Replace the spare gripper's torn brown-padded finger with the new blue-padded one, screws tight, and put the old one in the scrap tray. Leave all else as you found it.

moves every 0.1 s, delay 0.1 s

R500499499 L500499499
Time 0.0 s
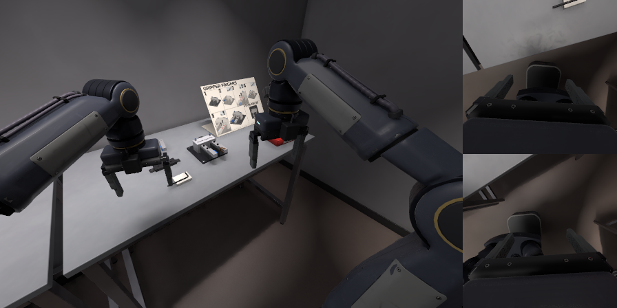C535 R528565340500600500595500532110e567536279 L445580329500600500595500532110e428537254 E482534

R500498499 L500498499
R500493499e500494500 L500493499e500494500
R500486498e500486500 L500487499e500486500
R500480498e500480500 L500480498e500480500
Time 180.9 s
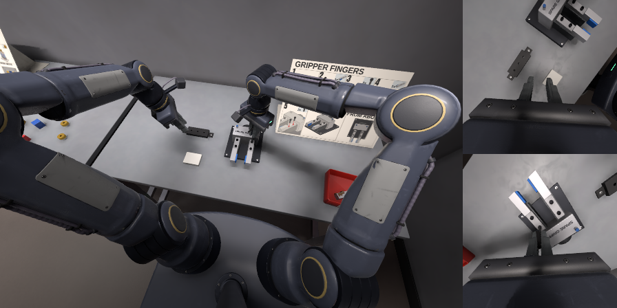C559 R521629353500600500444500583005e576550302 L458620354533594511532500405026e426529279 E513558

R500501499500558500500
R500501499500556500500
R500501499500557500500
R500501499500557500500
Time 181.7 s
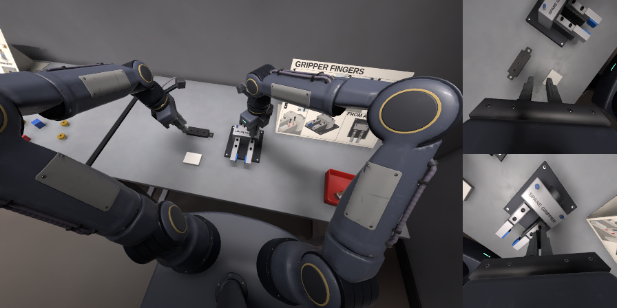C559 R521629354500600500582500558005e568543297 L458619354533594511532500405026e426529279 E513558

R500501499500557500500
R501501499500556500500
R501501498500557500500
R501501498501557500500
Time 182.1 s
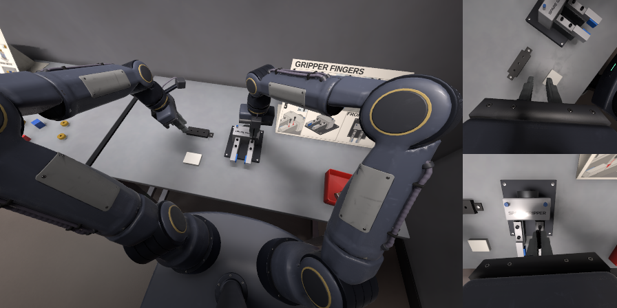C559 R521629354500600499598500479005e563540295 L458619354533594511532500405026e426529279 E513558

R500501498501557500500
R500501499500558500500
R500501499500557500500
R501501499500557500500
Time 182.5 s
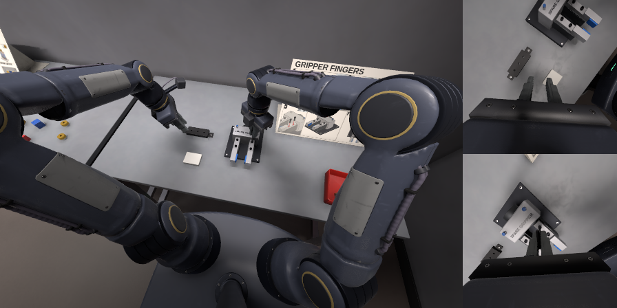C559 R521629353500600500542500409005e555537291 L458619354533594511532500405026e426529279 E513558

R501501498500557500500
R501500498500553500500
R500497498501535500500
R500493499500511500500
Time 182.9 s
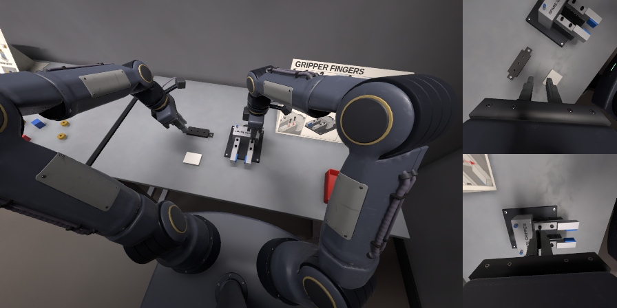C559 R521629353500600500468500405005e549536288 L458619354533594511532500405026e426529279 E513558

R500493499500480500500e510501502
R501496499500457500500
R502499499500447500500
R501499499500444501500
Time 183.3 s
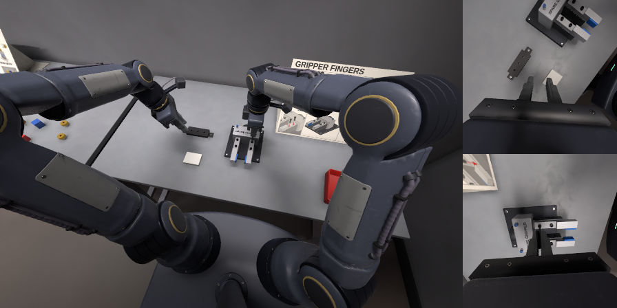C559 R521627353500600500503500400005e554536290 L458619354533594511532500405026e426529279 E513558

R500499499500444501500
R501499499500445500500
R501500499500445500500
R501500499500445500500
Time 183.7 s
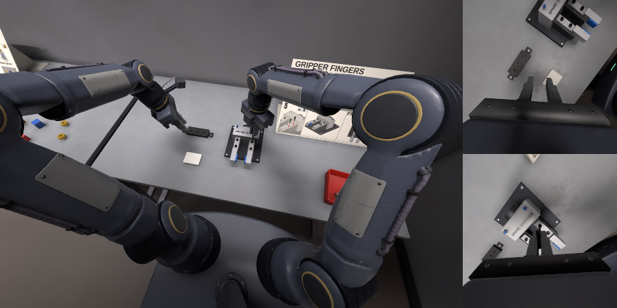C559 R521627353500600500568500427005e559538291 L458619354533594511532500405026e426529279 E513558

R500500499500444500500
R500499499500445500500
R500499499500444500500
R500499499500444500500
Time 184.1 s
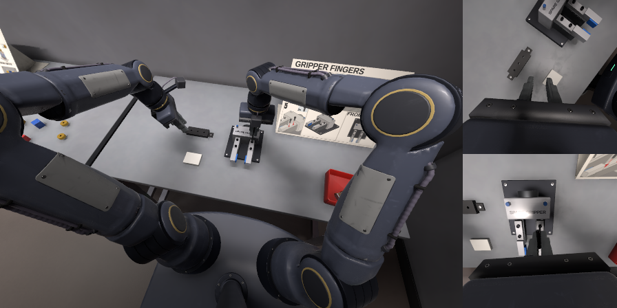C559 R521627353500600500600500509005e565541295 L458619354533594511532500405026e426529278 E513558

R501500499500445500500e515509508
R501500498500444500500
R501500498500445501500
R500499498500445500500
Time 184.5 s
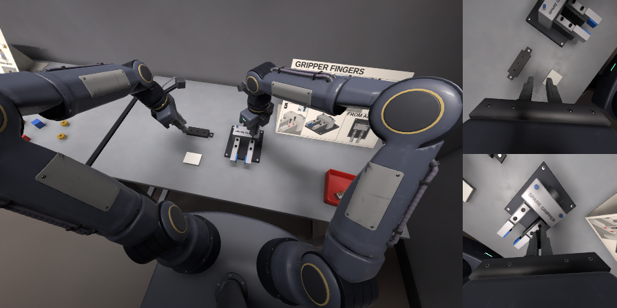C559 R521627353500600500562500578005e571544298 L458619354533594511532500405026e426529278 E513558

R500499499500444500500
R500499499500444500500
R501500499500444500500
R501500499500444500500
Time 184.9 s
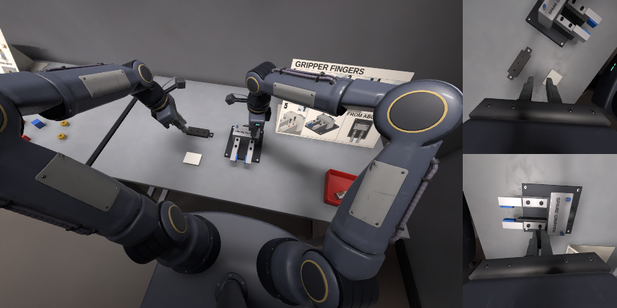C559 R521627353500600499485501599005e575548301 L458619354533594511532500405026e426529279 E513558

R501499498500444500500e512513508
R500499499500444501500
R501499499500445501500
R501500499500444500500
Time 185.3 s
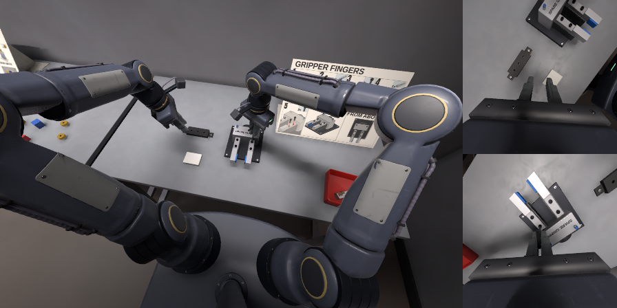C559 R521627353500600500418500557005e579553304 L458619354533594511532500405026e426529278 E513558

R501500498501444500500
R500500499500448500500
R501503499500464500500
R501506499500482500500
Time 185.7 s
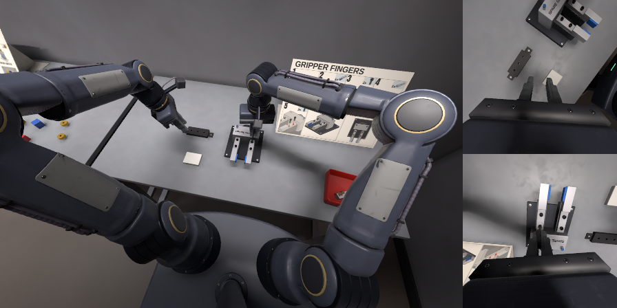C559 R521627353501600500401501485005e582557306 L458619354533594511532500405026e426529278 E513558

R500505498500494501500
R500502499500498500500
hold
hold
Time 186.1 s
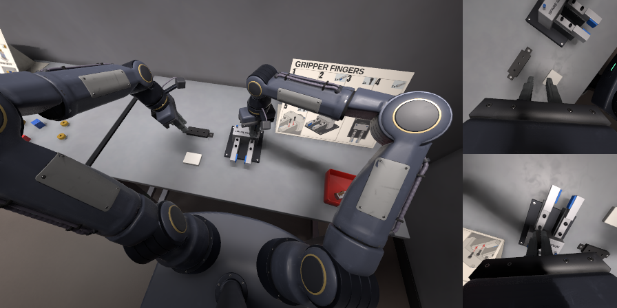C559 R521629353500600500403500475005e582558306 L458619354533594511532500405026e426529279 E513558

R501501499500524500500e499498499
R501501499500546500500
R500501499500556500500
R500501499500557500500
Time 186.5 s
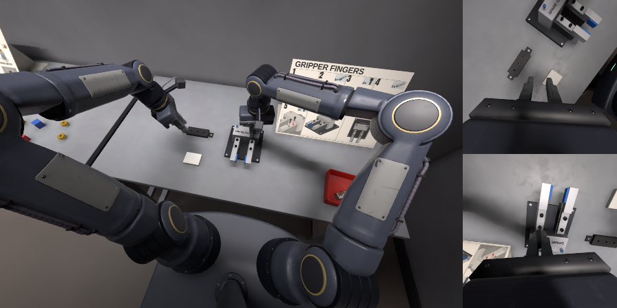C559 R521629353500600500400500507005e581556306 L458619354533594511532500405026e426529279 E513558

R500501499500558500500
R500501499500558500500
R500501499500557500500e491491495
R500501499500557500500
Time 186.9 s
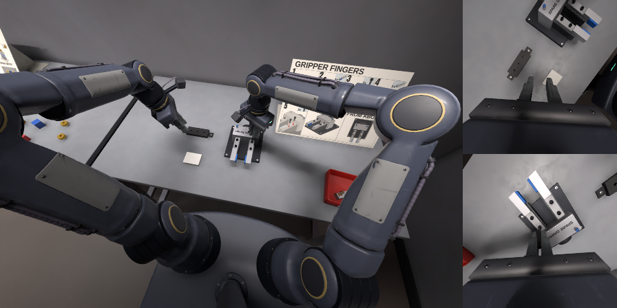C559 R521629353500600500445500583005e576550302 L458619354533594511532500405026e426529279 E513558

R500501499500558500500
R500501499500557500500
R500501499500557500500
R500501499500556500500
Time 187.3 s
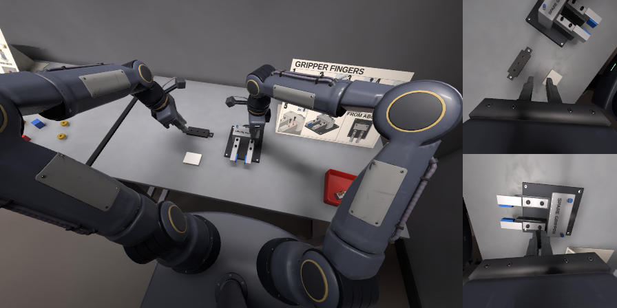C559 R521629353500600500524500597005e572546299 L458619354533594511532500405026e426529279 E513558

R500501499500542500500
R500501499500528500500
R501501499500521500500
R501501499500519500500e499500500
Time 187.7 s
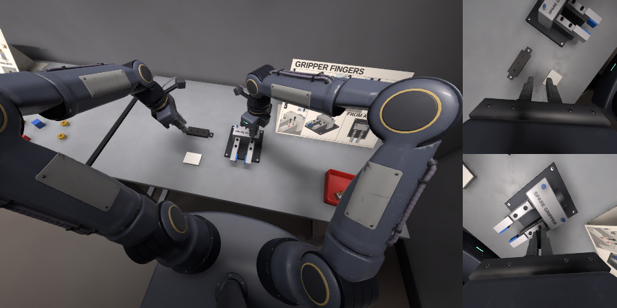C559 R521629354500600500571500571005e568543297 L458619354533594511532500405026e426529279 E513558

R501501499500519501500
R501501499500522501500
R500501499500535500500
R500501498500549499500
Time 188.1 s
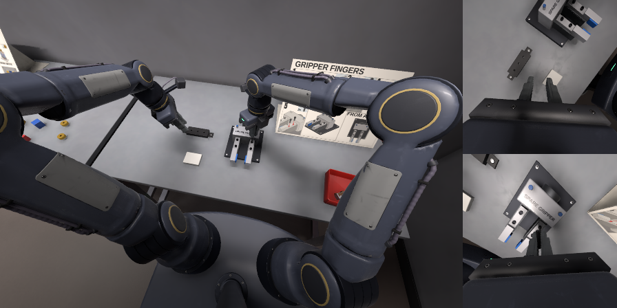C559 R521629354499600500589501546005e567542297 L458619354533594511532500405026e426529279 E513558

R500501498500556500500
R501501499500557500500
R501501499500557500500
R501501499500557500500
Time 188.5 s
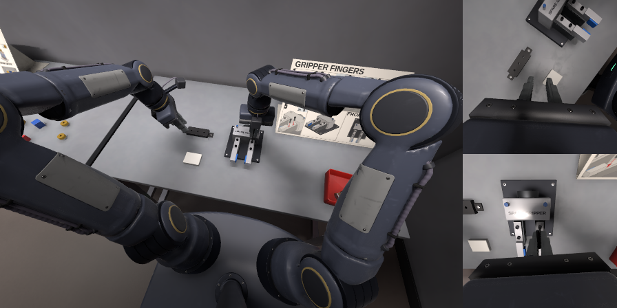C559 R521629354500600500598500479005e563540294 L458619354533594511532500405026e426529279 E513558

R501501498501558500500
R500501498500557500500
R500501499500556500500
R500501499500558500500e486497496
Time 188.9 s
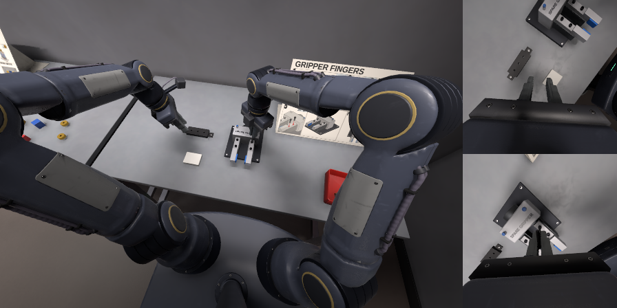C559 R521629353500600500551500414005e556537291 L458619354533594511532500405026e426529279 E513558

R500501498500557500500
R501500498500553500500
R501497499500535500500
R500493499500510500500
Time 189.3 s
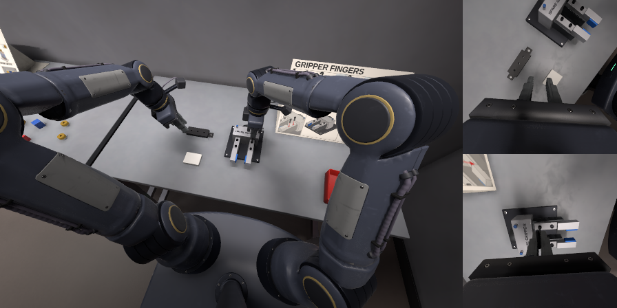C559 R521629353500600500473500404005e550536289 L458620354533594511532500405026e426529279 E513558

R500493499500480500500
R501496499501457500500
R501499499501446500500
R501499499500445500500
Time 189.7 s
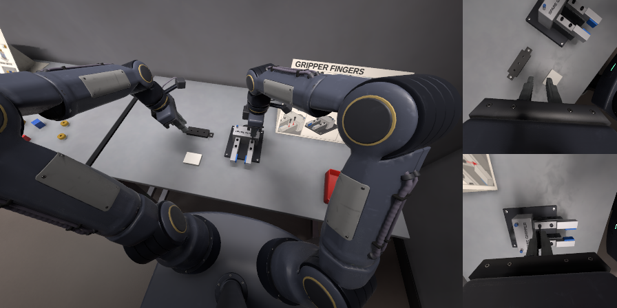C559 R521628353500600500503500400005e554536289 L458619354533594511532500405026e426529279 E513558

R501499499499444500500
R501499499500444500500
R500500499500445500500
R500500499500444500500e517507508
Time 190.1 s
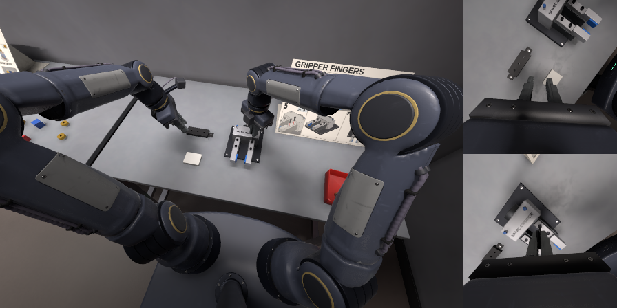C559 R521628353500600500574500433005e559538292 L458619354533594511532500405026e426529279 E513558

R500500499500444500500
R501499499500444501500
R500499498499445500500
R501499499500445500500
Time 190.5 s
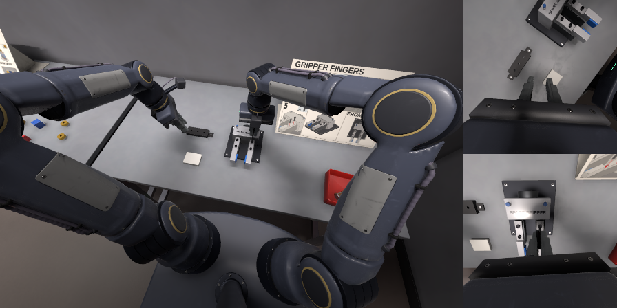C559 R521628353500600500600500499005e564540294 L458620354533594511532500405026e426529279 E513558

R500500499500444500500
R501500498500444500500
R500500498500444500500
R500499499500445500500
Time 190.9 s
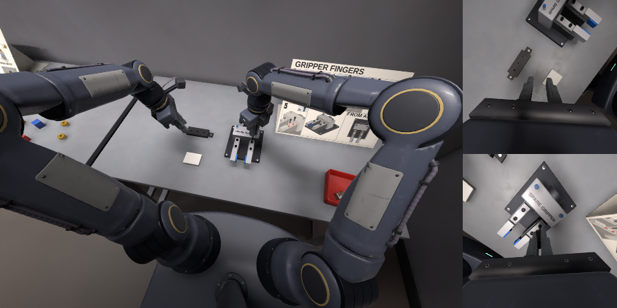C559 R521628353500600500569500572005e569543297 L458620354533594511532500405026e426529279 E513558

R500499499500445500500
R500499499500445500500e513512508
R501500498500444500500
R501500499500444501500
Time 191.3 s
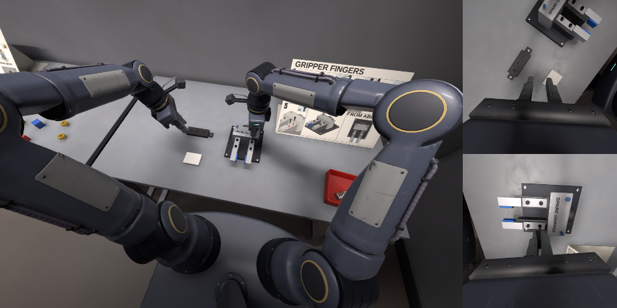C559 R521627353501600500485501599005e575549301 L458619354533594511532500405026e426529279 E513558

R501500498500445501500
R501499499500444500500
R501499499501445500500
R500499499500444500500
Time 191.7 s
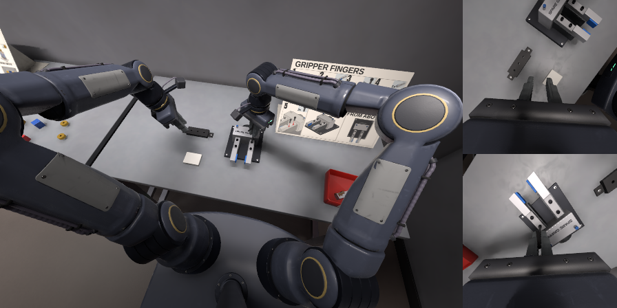C559 R521628353500600500425501566005e578552303 L458619354533594511532500405026e426529279 E513558

R500499498500443500500
R501500499500448500500e509514508
R501504499500464500500
R501507499500483500500
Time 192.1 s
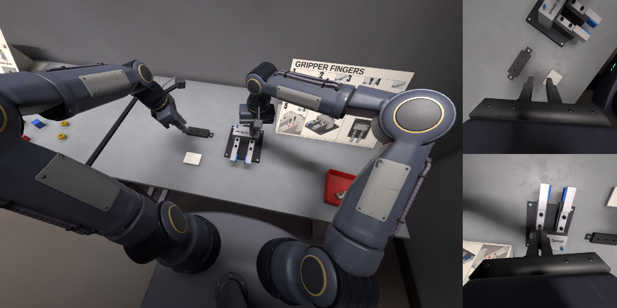C559 R521628353501600500400501491005e582557306 L458619354533594511532500405026e426529279 E513558

R500505499
hold
R501501499500500500500
hold
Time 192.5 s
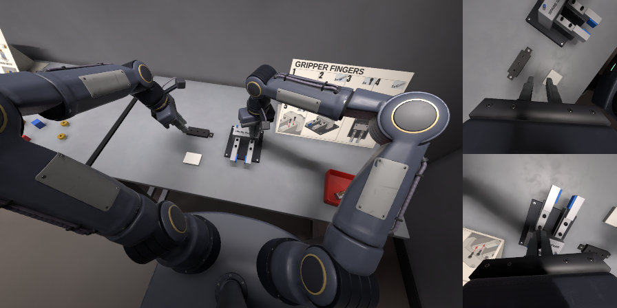C559 R521629353501600500403501475005e583558307 L458619354533594511532500405026e426529279 E513558

R501501499500504500500
R500501499500523500500
R500501499500544500500
R500501499500555500500
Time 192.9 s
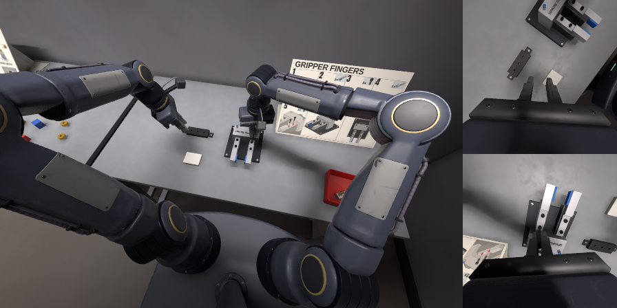C559 R521629353500600500400500505005e581556306 L458619354533594511532500405026e426529279 E513558

R500501499500558500500
R500501499500557500500e492490494
R500501499500559500500
R500501499500558500500
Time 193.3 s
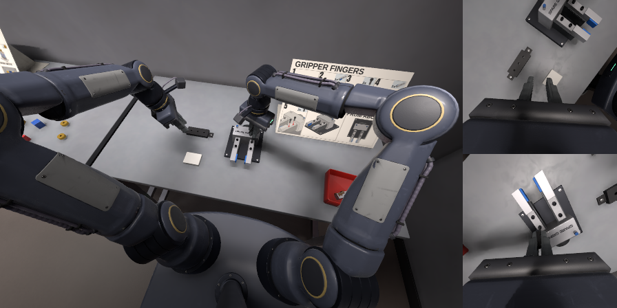C559 R521629353500600500429500570005e578552304 L458619354533594511532500405026e426529279 E513558

R500501499500558500500
R500501499500558500500
R500501499500557500500
R500501499500558500500e490492495
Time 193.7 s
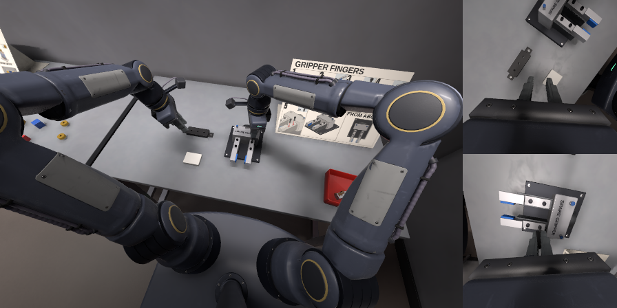C559 R521629353500600500515500599005e573546300 L458619354533594511532500405026e426529279 E513558

R500501499500557500500
R500501499500558500500
R500501499500558500500
R500501499500558500500
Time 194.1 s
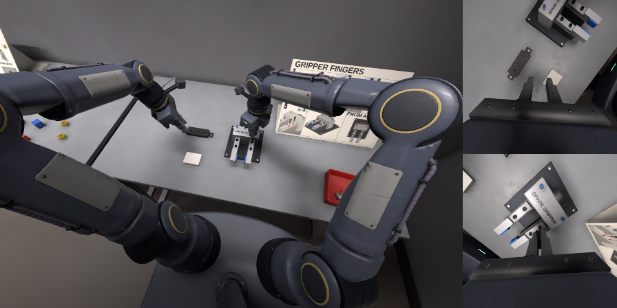C559 R521629354500600500576500565005e569544298 L458619354533594511532500405026e426529279 E513558

R501501499500559500500
R501501499500558500500
R501501498500557500500
R501501498500558500500e488495495
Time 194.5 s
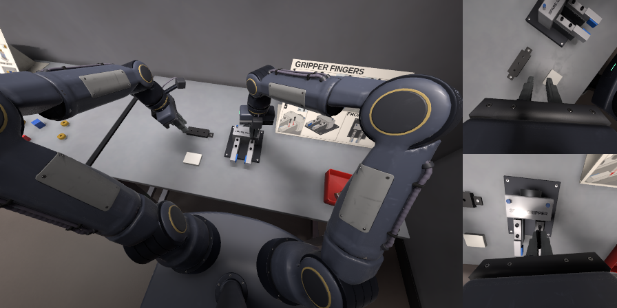C559 R521629354500600500599500489005e564541295 L458620354533594511532500405026e426529279 E513558

R500501498500558500500
R500501498500557500500
R500501498500558500500
R500501499500559500500
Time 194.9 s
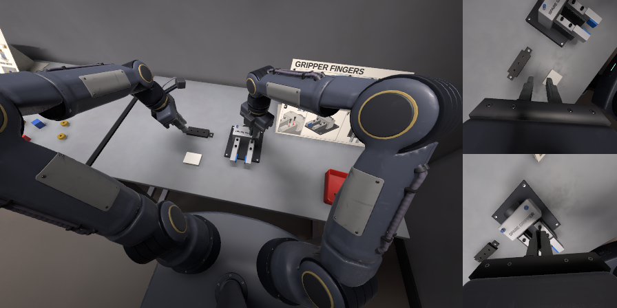C559 R521629353500600500550500413005e556538292 L458619354533594511532500405026e426529279 E513558

R501499499500500500500
hold
R501499499
hold
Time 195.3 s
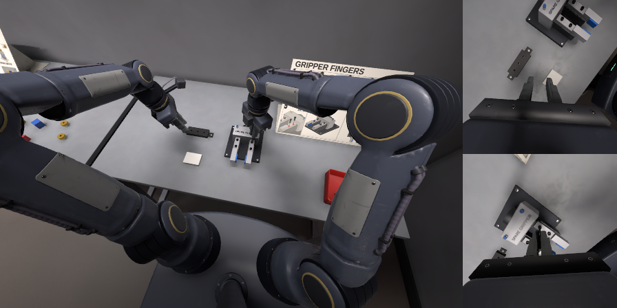C559 R521629353500600500550500414005e556538291 L458619354533594511532500405026e426529279 E513558

hold
R500499499500503500500
R500500499500513500500
R500500499501524500500
R500500499501529500500
